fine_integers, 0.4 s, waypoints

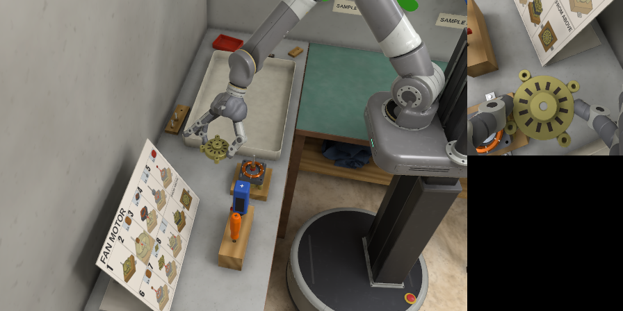R 626 31 172, 27 42 -87, 84 -54 1, 73, tips 0 -51 176, 30 103 173, 0 45 178, -30 97 175. Camera 572 1062 1255, 0 -67 -74, -100 -4 3
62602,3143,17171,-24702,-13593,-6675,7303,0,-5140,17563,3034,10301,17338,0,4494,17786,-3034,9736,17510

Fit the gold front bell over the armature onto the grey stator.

56470,3962,20076,-21898,-16887,-5816,5841,0,-3607,17407,3034,10789,17005,0,2086,17291,-3034,9432,17580
